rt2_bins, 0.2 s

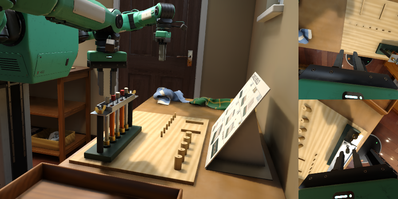R 429 -160 217, 1 -1 -100, -76 -64 0, 24. L 483 334 293, 0 0 -100, 1 -100 0, 27. Base. Camera 778 -922 387, -26 94 -22, 96 28 4

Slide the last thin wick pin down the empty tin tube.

0 122 109 161 128 128 128 200 128 128 128 128 128 128 193 128 128 128
